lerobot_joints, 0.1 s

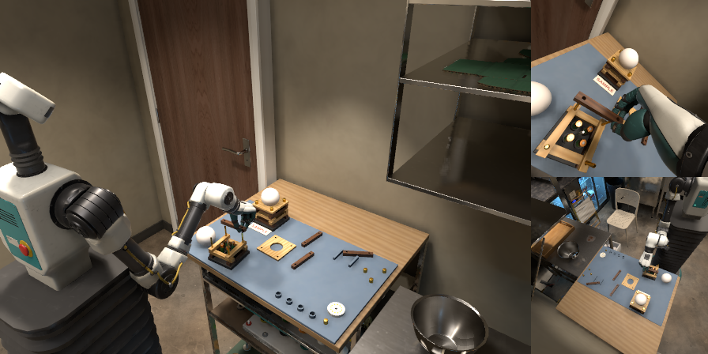R joints 17 1 111 -2 -90 3, 499 -240 137, 1 0 -100, 100 -6 1, 12, tips 15 33 124, 24 59 125, 6 60 126, -10 43 56, -22 41 51. Torso joints 443. Base. Camera -433 -950 983, 74 47 -48, 52 -85 -5
{"j1.pos": 16.7, "j2.pos": 0.7, "j3.pos": 111.3, "j4.pos": -1.6, "j5.pos": -90.1, "j6.pos": 3.1, "grip.pos": 12, "thumb_x.pos": 15.1, "thumb_y.pos": 32.9, "thumb_z.pos": 124.4, "index_x.pos": 23.9, "index_y.pos": 59.4, "index_z.pos": 125.4, "middle_x.pos": 6.2, "middle_y.pos": 59.7, "middle_z.pos": 125.6, "ring_x.pos": -10.0, "ring_y.pos": 43.0, "ring_z.pos": 55.7, "little_x.pos": -21.6, "little_y.pos": 41.4, "little_z.pos": 51.2, "t1.pos": 442.6, "forward.pos": 0.0, "left.pos": 0.0, "turn_left.pos": 0.0}

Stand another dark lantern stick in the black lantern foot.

{"j1.pos": 17.2, "j2.pos": -1.4, "j3.pos": 109.8, "j4.pos": -5.7, "j5.pos": -90.2, "j6.pos": 1.3, "grip.pos": 0, "thumb_x.pos": 15.4, "thumb_y.pos": 43.1, "thumb_z.pos": 121.4, "index_x.pos": 22.9, "index_y.pos": 53.8, "index_z.pos": 123.6, "middle_x.pos": 5.9, "middle_y.pos": 54.2, "middle_z.pos": 123.6, "ring_x.pos": -10.2, "ring_y.pos": 42.8, "ring_z.pos": 55.6, "little_x.pos": -20.9, "little_y.pos": 40.6, "little_z.pos": 51.9, "t1.pos": 442.6, "forward.pos": 0.1, "left.pos": -0.1, "turn_left.pos": 0.0}
